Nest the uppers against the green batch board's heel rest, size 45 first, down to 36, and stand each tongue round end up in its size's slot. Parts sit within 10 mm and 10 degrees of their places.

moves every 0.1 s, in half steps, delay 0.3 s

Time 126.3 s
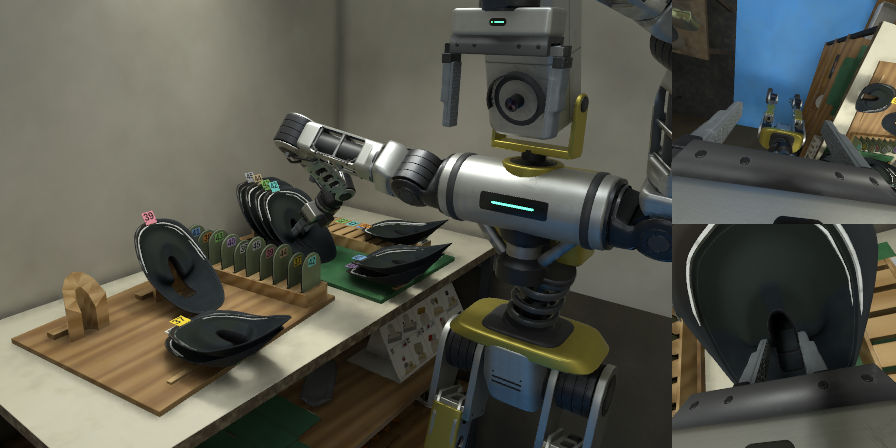C518 R477637649446571544563500578040e480556573 L547527418500600500423500563110e610502436

R488494508
R488494508
hold
hold
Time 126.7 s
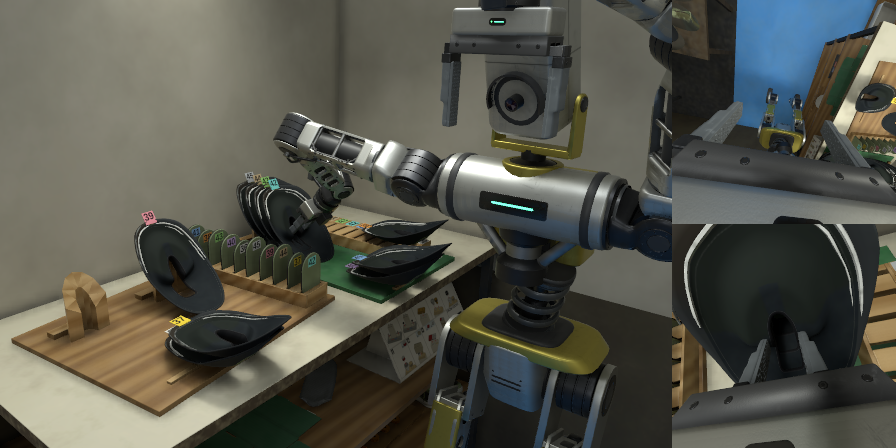C518 R475636650445571544563500578040e480555573 L547527418500600500423500563110e610502436

R488496508
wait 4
R488498508
hold
hold
hold
R491500507
R491500505
R494500504
R494500504500500500500
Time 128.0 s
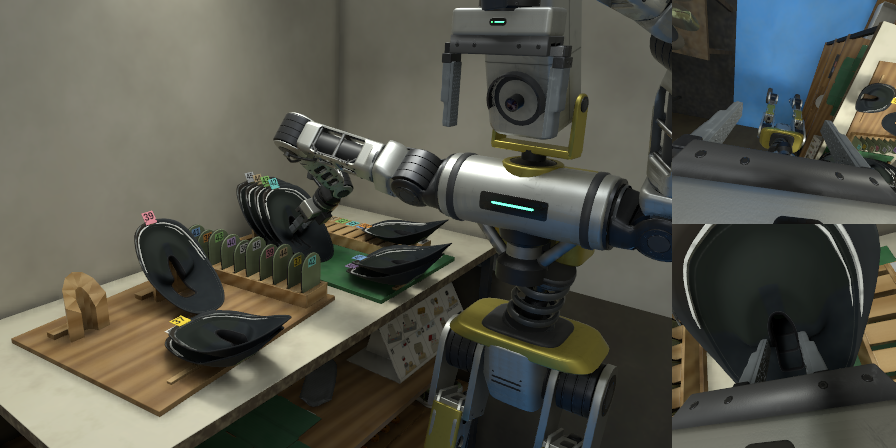C518 R475635651446572544563500578040e480555573 L547527418500600500423500563110e610502436

R497500503e502494501
Re505492504
R497500501
hold
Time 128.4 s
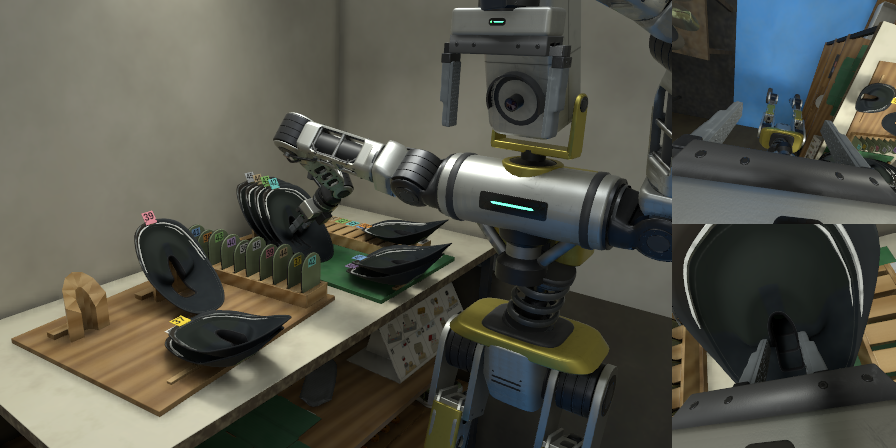C518 R475635651446572544563500578040e480555573 L547527418500600500423500563110e610502436

hold
R500500500
hold
hold
hold
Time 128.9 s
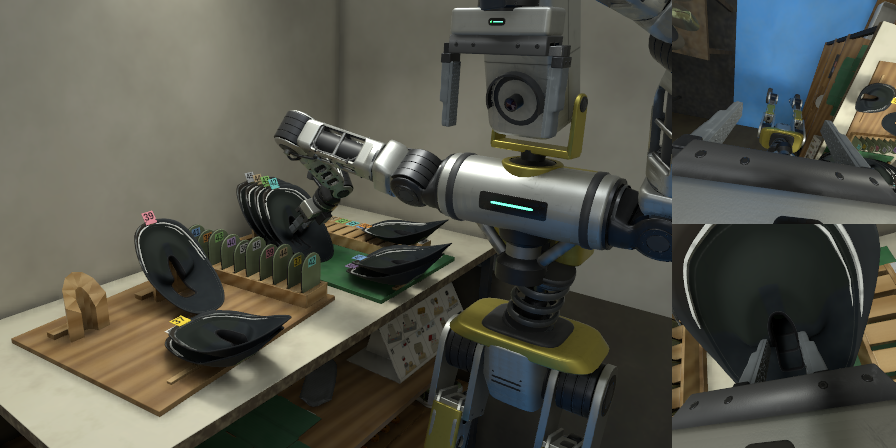C518 R475635651446572544563500578040e481554573 L547527418500600500423500563110e610502436

hold
R501498498
hold
hold
R502500501
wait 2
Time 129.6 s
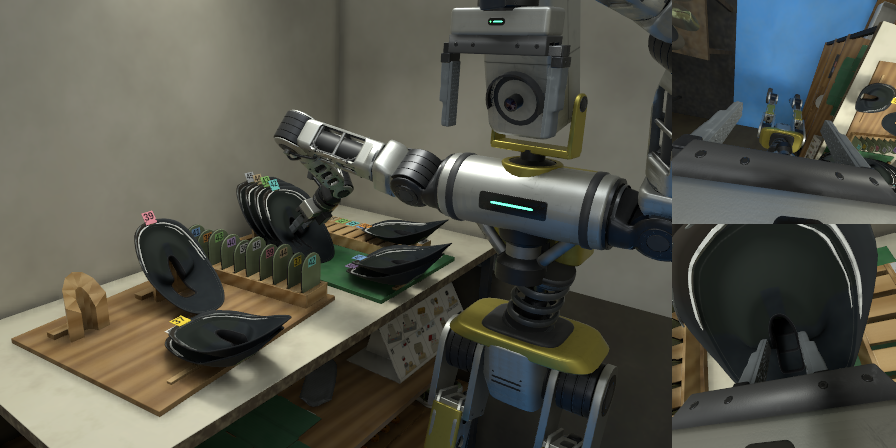C518 R475635650446571544563500578040e481554573 L547527418500600500423500563110e610502436

hold
R501500498
hold
hold
R500498500
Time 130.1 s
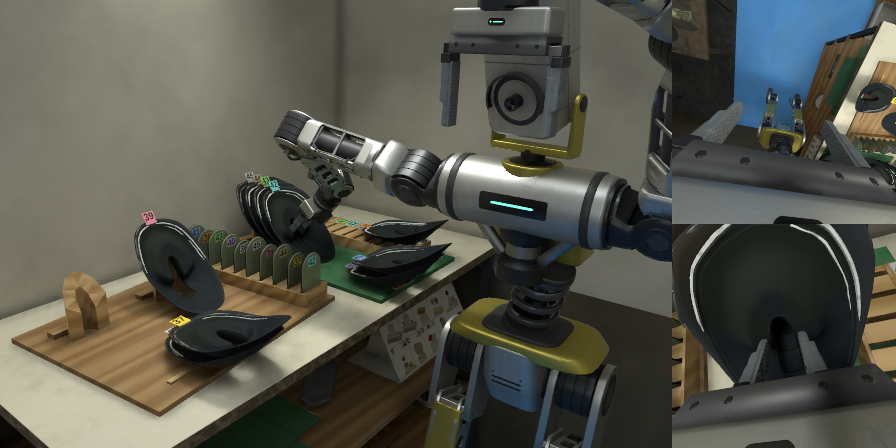C518 R475635650446571544563500578040e481554573 L547527418500600500423500563110e610502436

hold
R503498499
hold
R503498497
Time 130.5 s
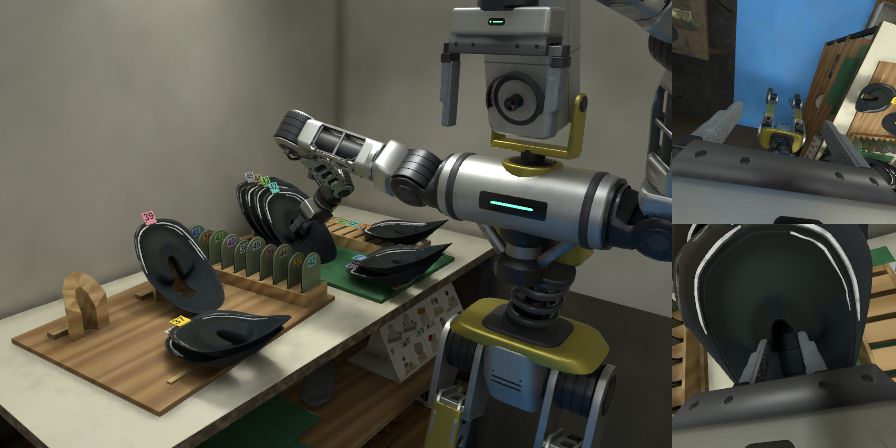C518 R475635650445571544563500578040e481554573 L547527418500600500423500563110e610502436

R504496495
R514484489
R527470479499500497500
R540462467494500493500
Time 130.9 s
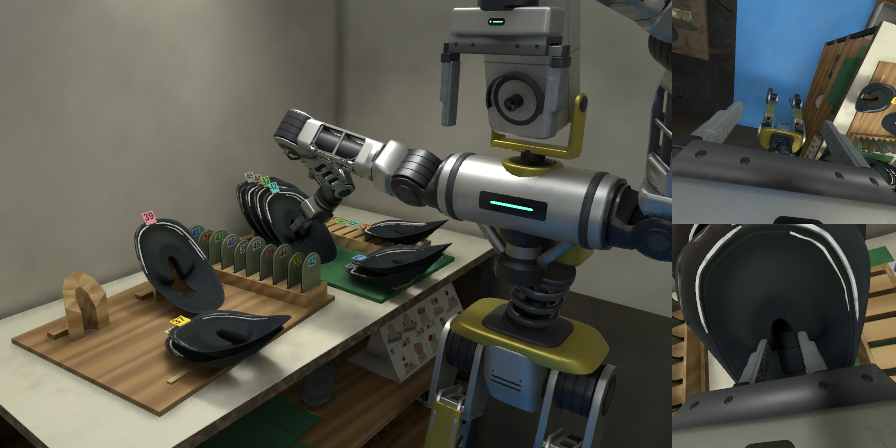C518 R476635650445571544563500578040e481554573 L547527418500600500423500563110e610502436

R550464461489500486500
R551478459483500479500
R545494461478498475500
R542504464477500473500
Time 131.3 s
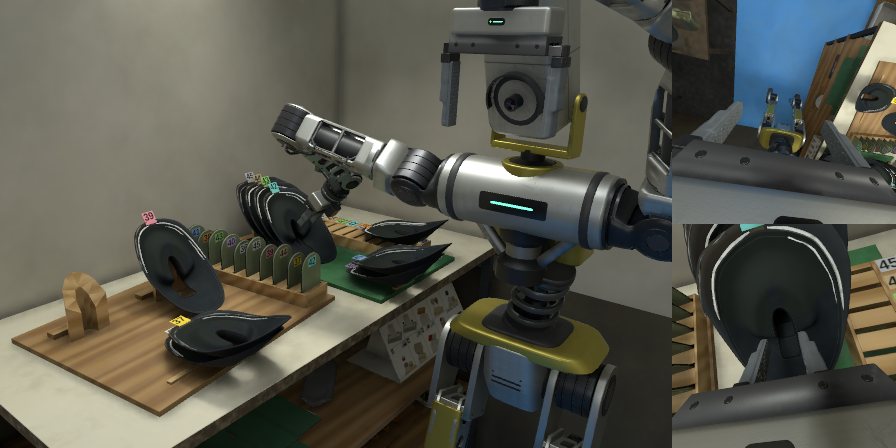C518 R483628644448574542563500578040e480550569 L547527418500600500423500563110e610502436

R544506465477500473512
R544504465477500473500
R544504465479500473500
R542504464479500473500
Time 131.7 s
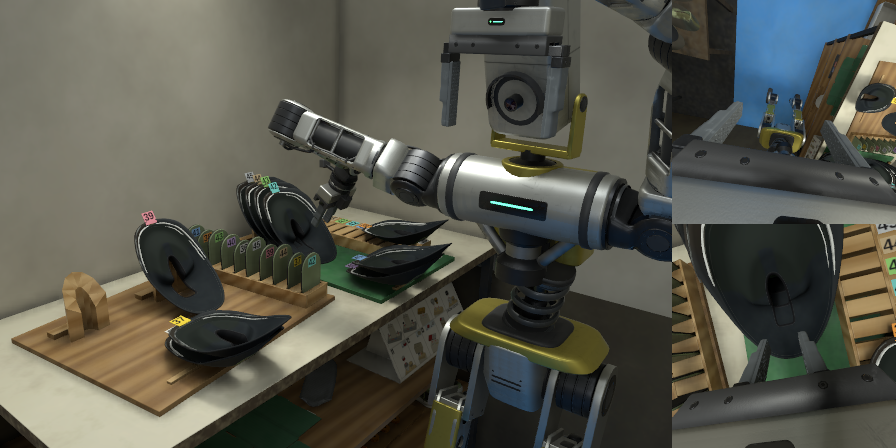C518 R493627636463588530563500578040e478547565 L547527418500600500423500563110e610502436

R542504464477500473500
R544502465477498473500
R546502465477500473500
R543504466479500473500
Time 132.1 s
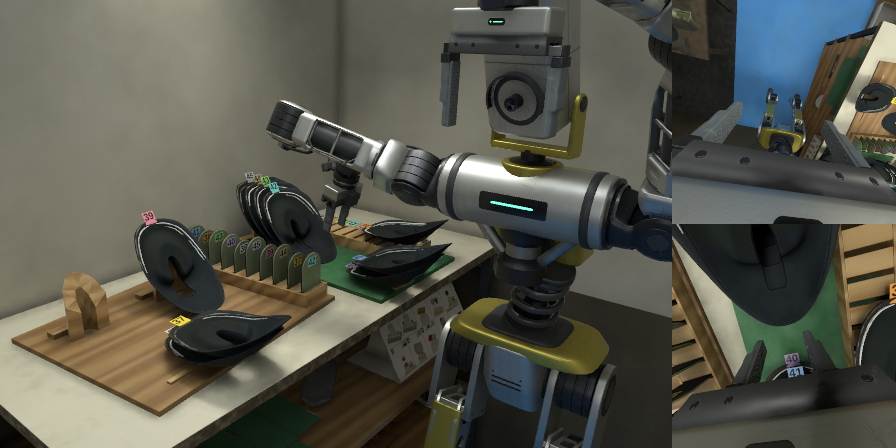C518 R502628628482597515563500578052e477547563 L547527418500600500423500563110e610502436

R540506467481500474500
R532518472485500480500
R522528479489500486500
R514526489
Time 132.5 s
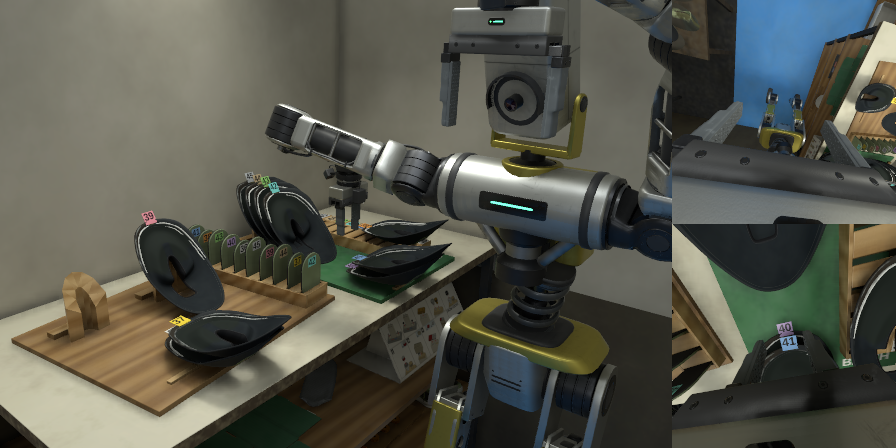C518 R512628621502600499562500578052e477549563 L547527418500600500423500563110e610502436

R509518495497500497500
R503510497
hold
hold
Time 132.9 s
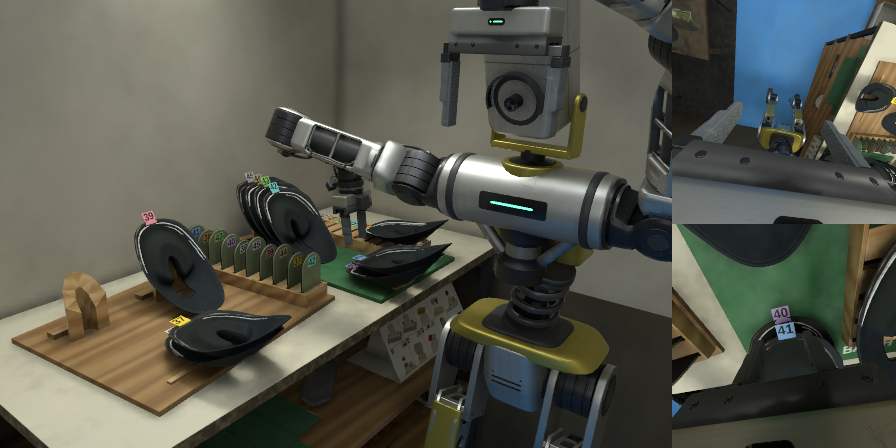C518 R516633617511599492563500578052e477551564 L547527418500600500423500563110e610502436

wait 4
R502522501497502497500
R504542502494504493500
R505550498
R506546496497502497500
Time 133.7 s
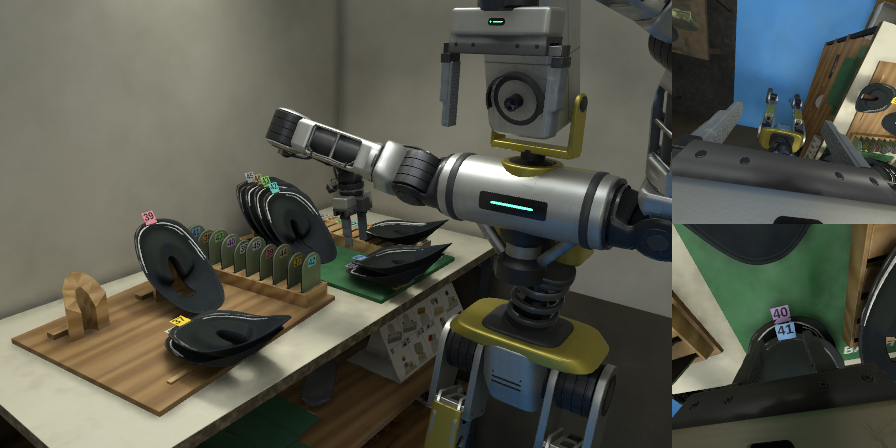C518 R516634617511599491563500578052e477551564 L547527418500600500423500563110e610502436

R504534495
R502522496
hold
R500502500
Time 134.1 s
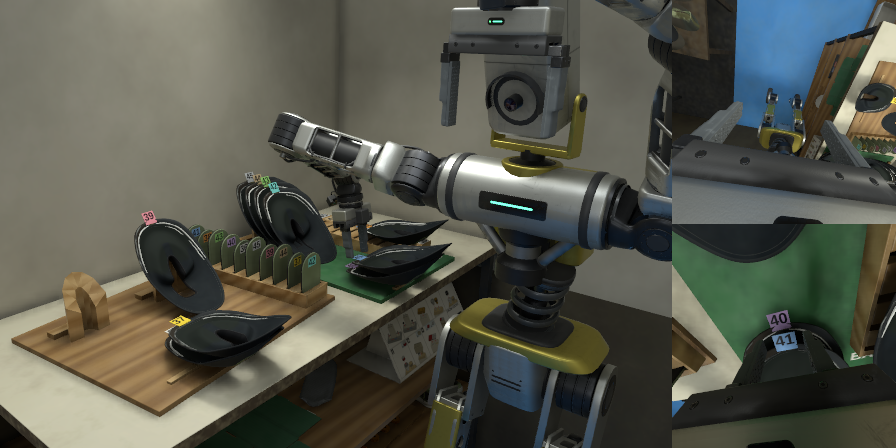C518 R517643617514598488564500577052e478555568 L547527418500600500423500563110e610502436

hold
R500500500500500500460
R500500500500500500460
R500500500500500500468
